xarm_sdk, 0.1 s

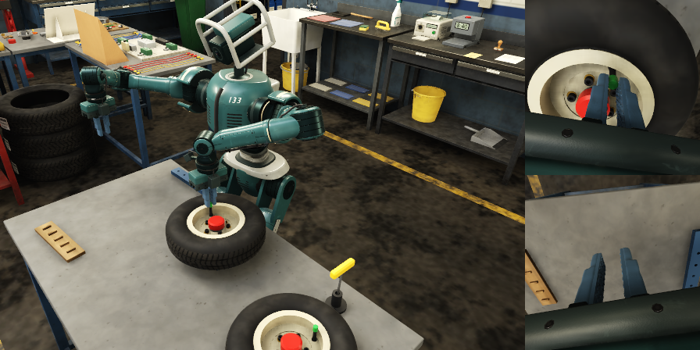R 419 -322 243, 0 1 -100, -100 3 0, 20. L 397 197 149, -1 0 -100, -97 26 1, 11. Base. Camera 1142 1002 922, -66 -53 -53, -63 78 1
right.set_servo_cartesian([419.2, -322.0, 243.0, -179.8, 0.5, -91.6])
right.set_gripper_position(151)
left.set_servo_cartesian([396.9, 197.0, 149.3, 179.6, 0.0, -104.9])
left.set_gripper_position(87)
base.move(0.0, 0.0, 0.0)

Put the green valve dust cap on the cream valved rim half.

right.set_servo_cartesian([418.9, -322.1, 243.1, -179.8, 0.5, -91.6])
left.set_servo_cartesian([398.3, 196.0, 148.8, 179.8, 0.2, -123.1])
left.set_gripper_position(1)
base.move(-0.1, 0.0, 0.0)
